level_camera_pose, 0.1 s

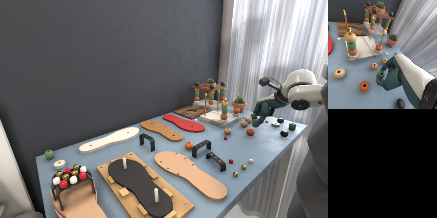R 376 306 667, -30 95 3, 11 0 99, 10, tips 16 29 124, 16 62 126, 7 45 64, -10 41 57, -22 41 52. Base. Camera 346, -1 33 94, 100 4 0
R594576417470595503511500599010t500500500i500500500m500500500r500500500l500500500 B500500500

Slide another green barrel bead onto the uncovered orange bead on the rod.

R594568421470595503511500599000t501511497i501489497m500501499r499501499
